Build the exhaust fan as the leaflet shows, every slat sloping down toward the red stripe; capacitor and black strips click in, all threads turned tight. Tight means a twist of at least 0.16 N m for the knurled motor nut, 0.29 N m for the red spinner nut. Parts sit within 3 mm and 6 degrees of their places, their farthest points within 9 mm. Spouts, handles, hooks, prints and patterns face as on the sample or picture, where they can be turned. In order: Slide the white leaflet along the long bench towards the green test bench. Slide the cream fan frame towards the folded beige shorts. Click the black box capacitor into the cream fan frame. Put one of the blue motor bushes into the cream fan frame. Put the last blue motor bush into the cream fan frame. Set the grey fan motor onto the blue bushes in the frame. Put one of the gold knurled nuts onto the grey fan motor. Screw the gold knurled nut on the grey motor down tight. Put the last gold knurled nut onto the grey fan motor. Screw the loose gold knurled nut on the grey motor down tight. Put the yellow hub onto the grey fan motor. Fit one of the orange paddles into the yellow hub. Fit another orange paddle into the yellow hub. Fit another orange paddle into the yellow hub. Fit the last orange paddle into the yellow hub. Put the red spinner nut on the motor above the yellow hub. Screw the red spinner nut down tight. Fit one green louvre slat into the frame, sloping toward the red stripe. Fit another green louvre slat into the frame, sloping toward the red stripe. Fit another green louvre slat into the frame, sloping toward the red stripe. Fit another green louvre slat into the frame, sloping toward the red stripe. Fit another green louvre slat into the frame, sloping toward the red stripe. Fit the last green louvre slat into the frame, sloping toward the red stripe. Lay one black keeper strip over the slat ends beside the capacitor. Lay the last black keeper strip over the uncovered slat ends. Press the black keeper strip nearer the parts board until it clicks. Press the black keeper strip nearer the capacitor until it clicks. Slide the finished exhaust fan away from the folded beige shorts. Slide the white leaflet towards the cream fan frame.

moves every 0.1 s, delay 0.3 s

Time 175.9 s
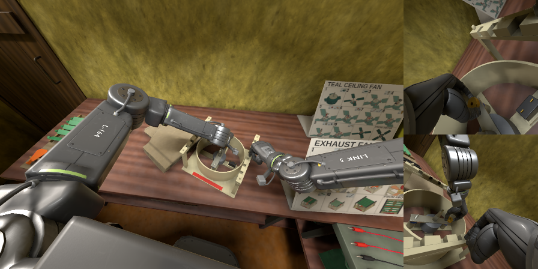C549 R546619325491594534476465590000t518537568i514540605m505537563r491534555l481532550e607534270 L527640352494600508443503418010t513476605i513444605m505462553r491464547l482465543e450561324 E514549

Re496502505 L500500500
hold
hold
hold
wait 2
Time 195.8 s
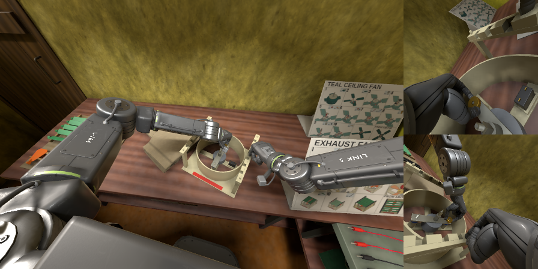C549 R546619324491594534476465590000t518537568i514543605m505537563r491534555l481532550e606533270 L527641352503600503425505434009t513475604i513444605m506464556r492466550l482467546e440569322 E514549

R500508501i499507501 L500499503500534499500t504476490i505529487l500499499
Ri499507501 L500500502500534500500t505470486i507534483m500499499r500499499
Ri499506501 L500500500500536499500t504465482i507536479l500499500
L500500500500537499500t505461478i508539475
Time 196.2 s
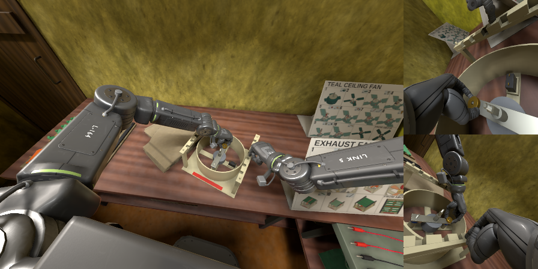C549 R546619324491594534476465590000t518537568i514543605m505537563r491534555l481532550e606533270 L526641352504600502405504469009t512476604i513444605m506463553r492465548l482466543e442562324 E514549

L500500500500537499500t505458474i509541471r499499499
L500500500500537499500e526517497
L500500499500537499500t505459475
Ri499507501 L500500499500537500500t505460476
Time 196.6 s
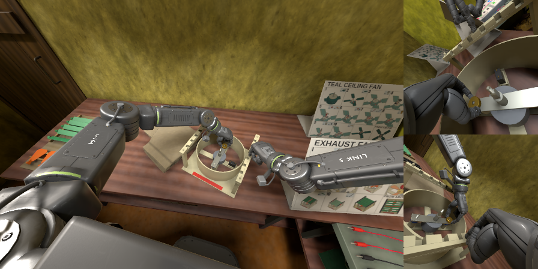C549 R546619324491594534476465590000t518537568i514543605m505537563r491534555l481532550e606533270 L527641353504600500400504508009t514475604i513445605m506462552r492464547l482465543e442572322 E514549

Ri499507501 L501500499500536500500t503465481i508539478e547502496
Ri499507501 L501499499500528500500t501484494i503519494
Ri499507501 L501499499500517500500t501500500i501500500
Ri499507501 Lt501501500i500498500
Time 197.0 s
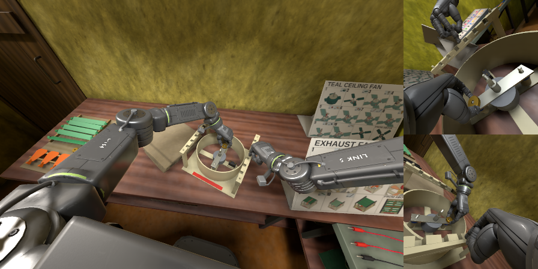C549 R546619324491594534476465590000t518537568i514542605m505537563r491534555l481532550e606533270 L526641353505600498412505547008t514474603i513443605m506462552r491464547l482465543e451577321 E514549

Ri499507501 L500500499500501501500i500498500
Ri499507501 L499500500501482501500t500500499i500497500
Ri499507501 L499499501501460501500t500502499i500495500r500500501e449491507
Ri499507501 L499498501501443500500t500505500i500497500m500501504l500501503
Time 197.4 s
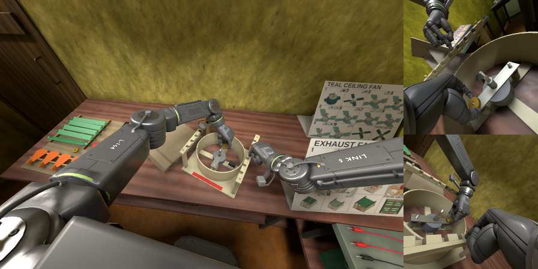C549 R546620324491594534476465590000t518537568i514543605m505537563r491534555l481532550e606533270 L527641352505600496422506563013t514478604i513442605m506462552r491464547l482465543e460577320 E514549

Ri499507501 L499497500500437499500t500505501m500502506r500502505e449467507
Ri499507501 L500497498500442498500m500502506r500501503l501502503
Ri499507501 L501497497499454497500t499501500m499500505r500501505l501501503
Ri499507501 L501499497500466497500m499499504r500501504l501501503
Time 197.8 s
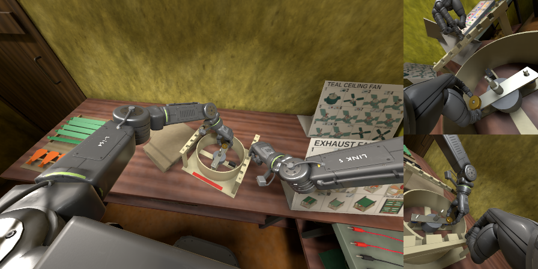C549 R546620324491594534476465590000t518537568i514543605m505537563r491534555l481532550e606533270 L526641353503600499406503534017t513480603i513438605m506463553r491464548l482465544e449575321 E514549

Ri499507501 L499500498499473498500t500499500m500499503r500501504l500500503e517457503
Ri499507501 L499501498499476499500r500500502
Ri499507501 L499501498498476499500
Ri499507501 L500502499499467499500
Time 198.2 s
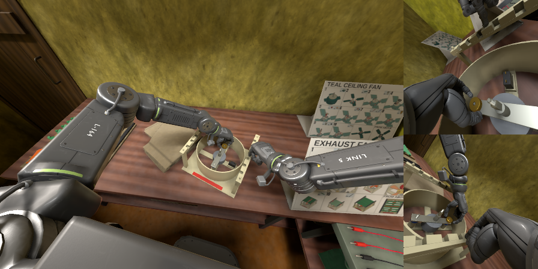C549 R546620324491594534476465590000t518537568i514543605m505537563r491534555l481532550e606533271 L527641353504600503403504474020t513484604i513438605m505464561r491466554l482467549e444560324 E514549

Ri499507501 L500501502500452499500
Ri499507501 L500500504502450499500t500496500i500504500
Ri499507501 L500498505502464499500
Ri499507501 Lt500496500
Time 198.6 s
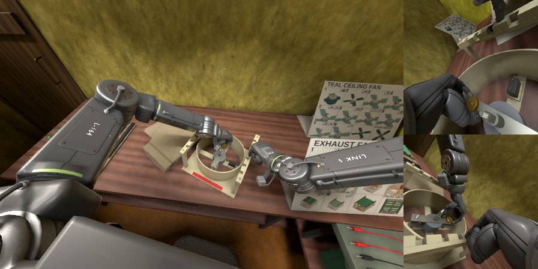C549 R546620324491594534476465590000t518537568i514543605m505537563r491534555l481532550e605533271 L527642351503600501415503447019t513483604i513438605m505464562r491466555l482467550e444558324 E514549

Ri499507501 Lt500497500i500504500
Lt500497500
Lt500496500i500501500
Lt501484495i502515495m500500499r500500499l501500499
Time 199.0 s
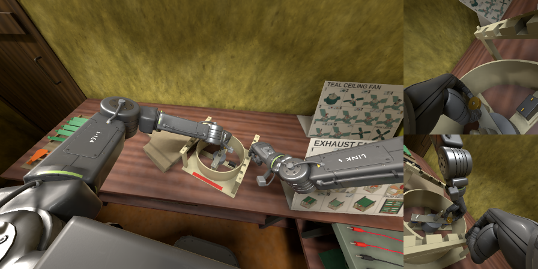C549 R546620324491594534476465590000t518537568i514543605m505537563r491534555l481532550e605533271 L527641353503600504441505419013t513479604i513442605m506464562r491466555l482467550e442569323 E514549

Ri499506501 Lt503468485i505531485m500500497r500500497l501500498
L499501500500502500500t506458474i508541474
L500500500500511500500t506459475m500500497l501500498
L500500500500522500500t507459475i508541474m500500497r500500498l501500498
L500500501500531500500i508541473r500500498e497480503
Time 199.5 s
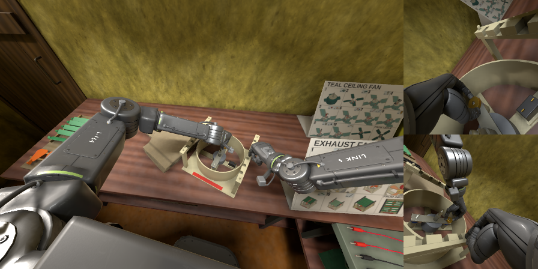C549 R546620324491594534476465590000t518537568i514543605m505537563r491534555l481532550e605533271 L527641353503600504442505419009t513476604i513444605m506464561r491466554l482467549e442569323 E514549

L500500501500535500500m500500497r500500498l500500498
L500500501500535500500
L500500501500533499500m500500497r500500498l500500498e513470503
Ri499507501 L501500502500531499500e508486501
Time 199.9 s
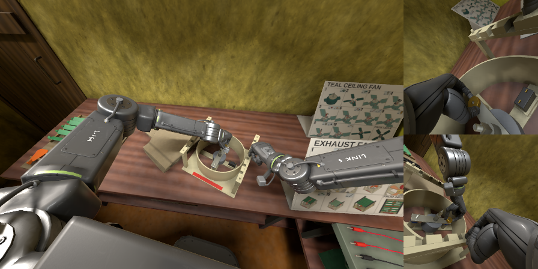C549 R547620324491594534476465590000t518537568i514543605m505537563r491534555l481532550e606533271 L527642352503600504428505431008t513474604i513444604m506464557r491466551l483467547e441567323 E514549

Ri499507501 L501499502500529499500
Ri499507501 L502499502500530499500t506462476m500499499r500499498l500499499
Ri499507501 L501500501500532499500
Ri499507501 L501500500500535499500
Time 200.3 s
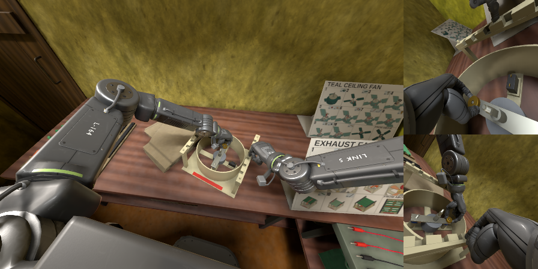C549 R546620324491594534476465590000t518537568i514542605m505537563r491534555l481532550e606533270 L526641352504600502407504463007t513473603i512443604m506463554r492466549l482467544e444558324 E514549

Ri499507501 L501500500499536499500
Ri499507501 L501500499499537499500e521523496
Ri499507501 L501500499499537499500
Ri499507501 L501500499499537499500
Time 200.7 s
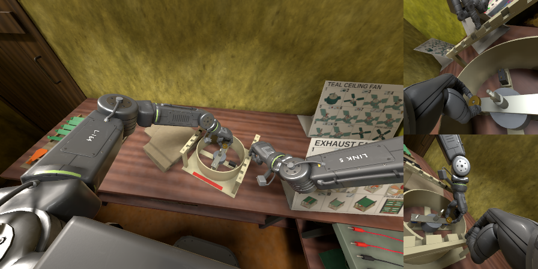C549 R547619324491594534476465590000t518537568i514542605m505537563r491534555l481532550e606533270 L527641353504600501400504496008t516474603i513444604m506463553r492465548l482466543e442569323 E514549

Ri499507501 L501500498499537500500t501461476r500499499l500499499
L501500498500534500500t499472487i506530486
L501500497500524500500t499493498i501508498r500500501l500500501
Lt500501500i500499500r500501501l500501501
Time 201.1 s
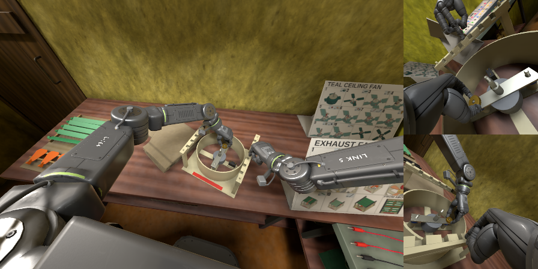C549 R546619324491594534476465590000t518537568i514542605m505537563r491534555l481532550e606533270 L527641353505600499407505536008t517473603i512444604m506463553r492465548l482466543e449575321 E514549

Ri499508501 L499500498i500498500
Ri499508501 L499500499499495501500t499500499i500497500
L499500500500473501500t499500499i500497500e465495505
Ri499507501 L499499500500452501500t499502499i500497500
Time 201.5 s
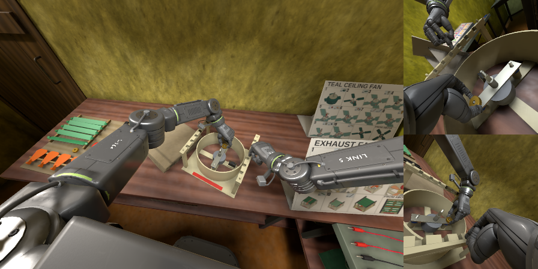C549 R546619324491594534476465590000t518537568i514542605m505537563r491534555l481532550e605533270 L527641353505600498422505562010t519476604i512443604m506463553r492465548l482466544e460577320 E514549

Ri499507501 L498498499500441500500i500499500e442477508
Ri499507501 L499497498499439499500i500501500
Ri499507501 L500497497499447497500t498504501m500501503r500500502l500500501
Ri499507501 L501498497499458497500t497504502i500499501m500500505r500501503l500500503
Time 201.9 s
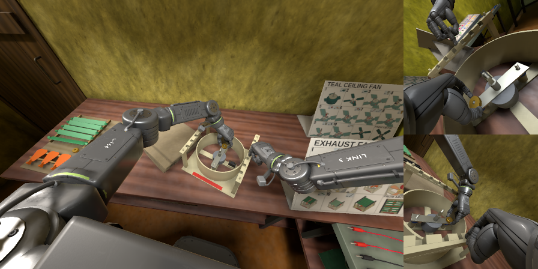C549 R546620324491594534476465590000t518537568i514543605m505537563r491534555l481532550e605533271 L527641353504600499414504551014t518478603i512440604m506463553r492466548l481466544e452576321 E514549

Ri499507501 L500499498499467497500t496503501m500500505r500501503e514451505
Ri499507501 L500501498499472498500m500500505r500500505l501502503
Ri499507501 L500501498499474499500i500499500m500500504r500499503l501501503
Ri499507501 L500502498499468499500m500500503r500499503l501500503
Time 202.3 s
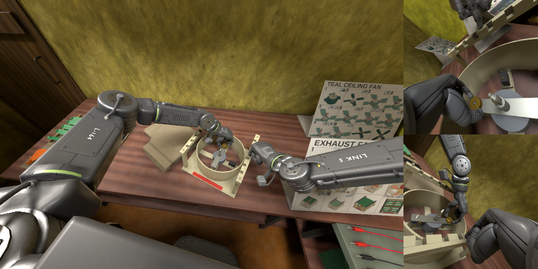C549 R546619324491594534476465590000t518537568i514543605m505537563r491534555l481532550e605533271 L527641353503600502401504483018t516482604i512440605m506463556r492466550l481466545e442563324 E514549

Ri499507501 L500501501500454500500r500500502l500500501
Ri499507501 L500500504501448499500t499496500i500505500l500500501
Ri499507501 L500498505502460499500i500505500
Ri499507501 Lt499496500i500505500
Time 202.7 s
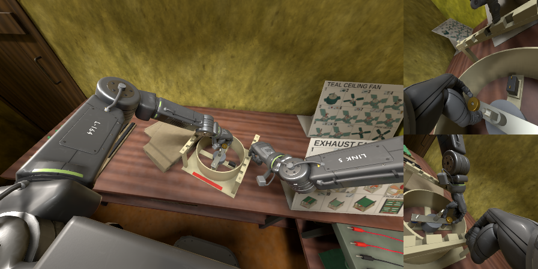C549 R546620324491594534476465590000t518537568i514543605m505537563r491534555l481532550e605533271 L527641352503600501411504454019t513483604i512438605m506463561r492466554l482467549e444558324 E514549

Lt500497500i500499500
Lt500497500
Lt500497500
Ri499506501 Lt501488497i502515496r500500499
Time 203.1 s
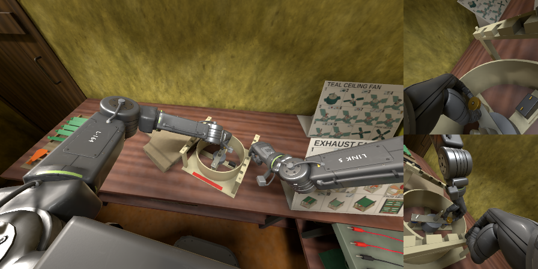C549 R546620324491594534476465590000t518537568i514543605m505537563r491534555l481532550e605533271 L527641352503600504441505420014t512479604i512442605m506463562r492466556l482467550e442569323 E514549

Lt503471488i505532487m500500498r500500498l500500498
L500501501500501500500t506459475i508541474m500500497r500500497l501500498
L500500500500509500500t506458474i508540474
L500500500500521500500t506458474m500500497r500500498l501499498
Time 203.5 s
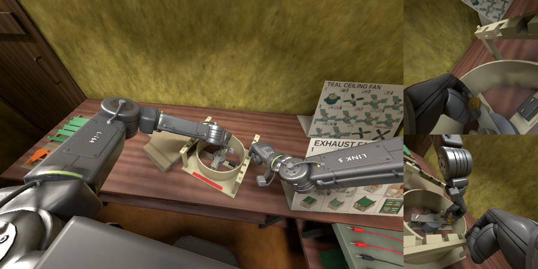C549 R546620324491594534476465590000t518537568i514543605m505537563r491534555l481532550e605533271 L527641353503600504442505419011t513477604i513443605m506463562r492466555l482467550e442569323 E514549

L500501500500530500500i509541473r500500498e494484502
L500501500500535500500m500500497r500500498l500500498
L501501500500536499500
Ri499507501 L501500500499535499500t503461476i510543472m500500498r500500498l500500498e514470504
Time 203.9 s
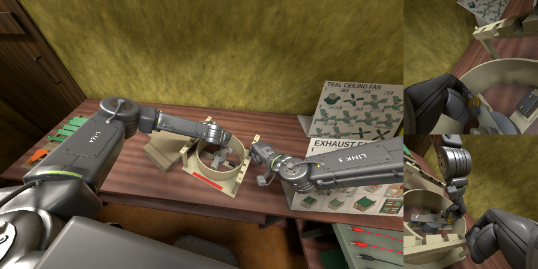C549 R546620324491594534476465590000t518537568i514543605m505537563r491534555l481532550e605533271 L527641352503600504439505421008t514474604i513444605m506463559r492466553l483467548e442569323 E514549

Ri499507501 L501500501500533499500m500500498r500500498e510482502
Ri499507501 L502499502501531499500
Ri499507501 L502499501501529499500t501463477i510544471m500499498r499499498l500499499
Ri499507501 L502500499500525499500
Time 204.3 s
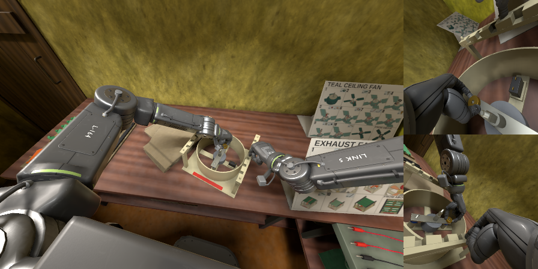C549 R547620324491594534476465590000t518537568i514542605m505537563r491534555l481532550e606533271 L526642352504600502412504453007t516472603i512442605m506463555r492466550l482467545e442561324 E514549

Ri499507501 L502500498499520499500
L502500498499516499500
L502500498500514499500t496462476i509543472r500499499l500499499
Ri499508501 L502500498500514499500
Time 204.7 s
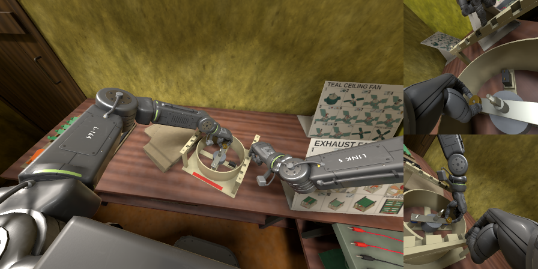C549 R547620324491594534476465590000t518537568i514542605m505537563r491534555l481532550e606533271 L526641353504600502402504480008t519473603i512443604m506462553r492466548l482466544e442565323 E514549

Ri499508501 L500500500500498500500
Ri499508501
Ri499508501
Ri499508501 Lt495462477i509544471r500499500
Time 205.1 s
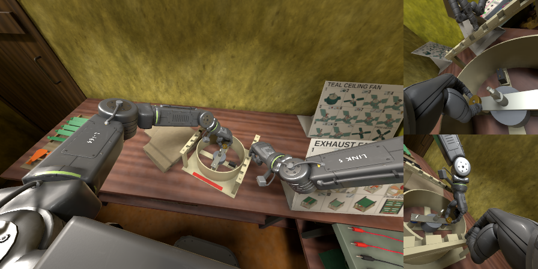C549 R547620324491594534476465590000t518537568i514542605m505537563r491534555l481532550e606533270 L526641353505600501400505497008t520473603i512443604m506462553r491465547l482465543e441571322 E514549

Ri499507501
Ri499507501 Lt496471486i506534483
Ri499507501 L501500500500501500500t498491497i502511497r500501500
Ri499507501 Lt500501500i500499500
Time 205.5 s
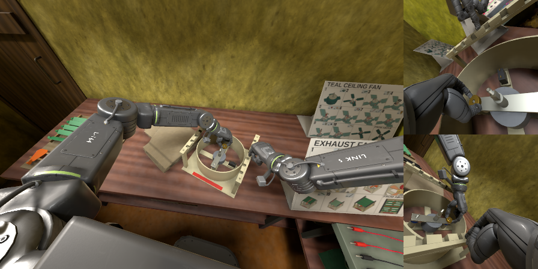C549 R546620324491594534476465590000t518537568i514543605m505537563r491534555l481532550e605533271 L526642353505600501400505493008t518473603i512443604m506462553r491464547l482465543e441569322 E514549

Ri499507501 Li500498500
Ri499507501 Lt500500499i500498500
Ri499507501 Lt499501499i500498500
Ri499507501 Lt498507500i500494500m500501502r500500501l500500501
Ri499507501 Lt495511501i500493501m500501505r500500503l500501503
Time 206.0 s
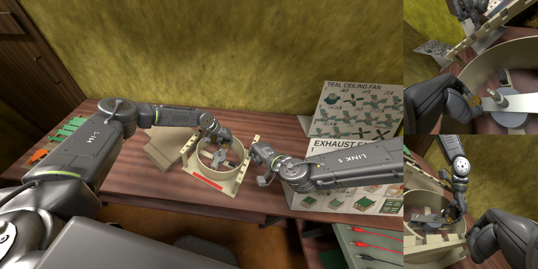C549 R546620324491594534476465590000t518537568i514543605m505537563r491534555l481532550e605533271 L526641353505600501400505494011t519476604i512441604m506462553r492465547l482465543e441569322 E514549

Lt495508501i500496501r500501503l501503504
Li500500501m499500505r500501505l500501503
Ri499506501 Lt498500500i501503500m499500505
Lr500500504l500500501
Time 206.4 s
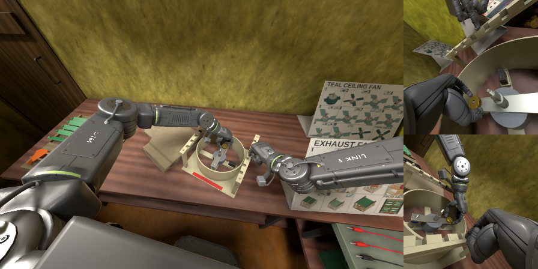C549 R546620324491594534476465590000t518537568i514543605m505537563r491534555l481532550e605533271 L526641353505600501400505494020t517482604i512435605m506463555r492465548l482465544e441569322 E514549

Lm500500502r500500502l500500501
L500495500r500500502l500500501
L500488500l500500501
L500479500500498500500l501501502
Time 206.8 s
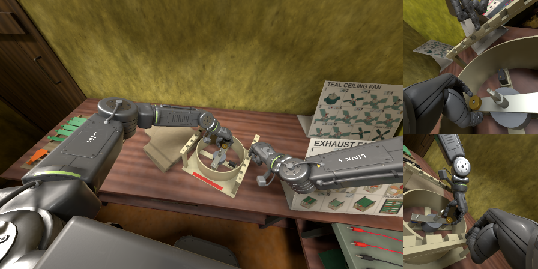C549 R546620324491594534476465590000t518537568i514543605m505537563r491534555l481532550e605533271 L526641353505600501400505494023t513485604i513436605m505463561r492466553l482466547e441569322 E514549

L499471500500495500500e494474503
L499461500500491500500e493462503
L500449501500486500500l500500501e495450502
L498439500499481501500e492438498
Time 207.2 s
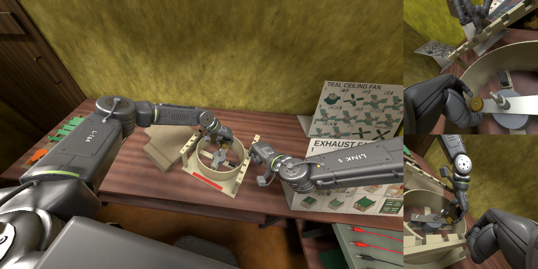C549 R546620324491594534476465590000t518537568i514543605m505537563r491534555l481532550e605533271 L526638353505600501400505494023t513485604i513436605m505463562r492466555l482467549e440567323 E514549

L494431500499476501500e493432494
L480435500499472501500e484431487
L463446500499468500500e469447483
L446465500499467500500e453468480
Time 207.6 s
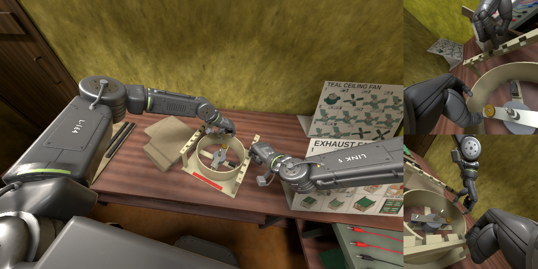C549 R546620324491594534476465590000t518537568i514543605m505537563r491534555l481532550e605533271 L526626353505600502402505483023t513485604i513436605m505463562r492466556l482467550e438553323 E514549

L434485500499469500500
Ri499506501 L428501500499472500500
Ri499506501 L425511501499474500500e438519476
Ri499506501 L424516501499475501500e440525473
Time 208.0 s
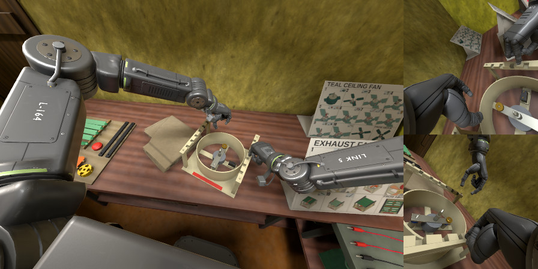C549 R546620324491594534476465590000t518537568i514543605m505537563r491534555l481532550e605533271 L516605353503600502414504449023t513485604i513436605m505463562r492466555l482467550e429534319 E514549

Ri499506501 L424518500499475501500e445525470
Ri499506501 L424518500499475501500e448529466
Ri499506501 L424518500499475501500e450529462
Ri499506501 L424518500499475501500
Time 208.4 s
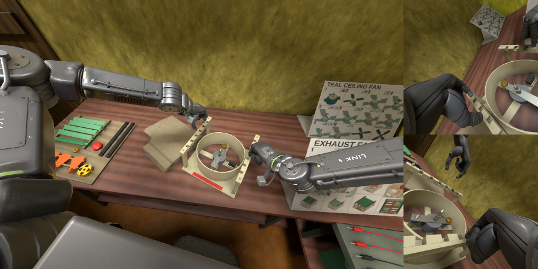C549 R546620324491594534476465590000t518537568i514543605m505537563r491534555l481532550e606533271 L493606353503600503433504426023t513485604i513436605m505463562r492466555l482467550e409537311 E514549

L423518500499475501500
L424518500499475501500
L424519500499475501500
L424518500499475501500
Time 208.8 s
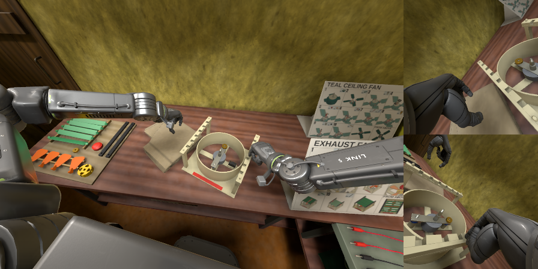C549 R547620324491594534476465590000t518537568i514543605m505537563r491534555l481532550e606533271 L469611353502600503456504410023t513485604i513436605m505463562r492466555l482467550e393546299 E514549

L423518500498476501500
L423517500499476501500
L424517500499476501500
L425517500499475501500
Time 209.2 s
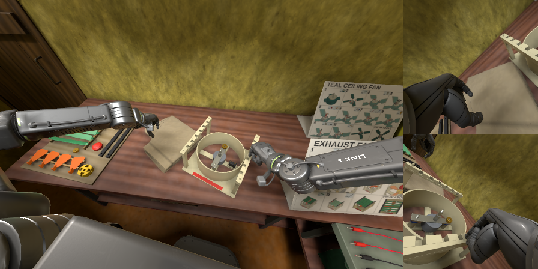C549 R547620324491594534476465590000t518537568i514543605m505537563r491534555l481532550e606533271 L445617353502600503482503402023t513485604i513436605m505463562r492466555l482467550e382553285 E514549

L425517500499475501500
L425517500499475501500
L425517500499476501500
L425516500499476501500
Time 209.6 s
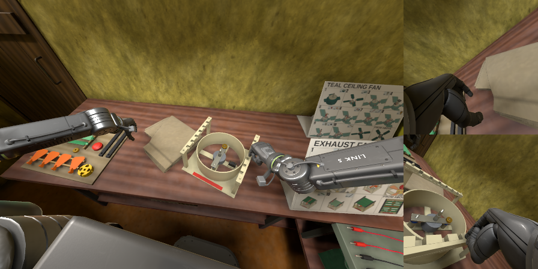C548 R547620325491594534476465590000t518537568i514543605m505537563r491534555l481532550e606534271 L420622354501600502509502400023t513485604i513436605m505463562r492466555l482467550e376557273 E514549

L425516501499476501500e499504491
L425516501500476500500e499504496
Ri499506501 L426516501500475500500
Ri499506501 L426516501500475501500
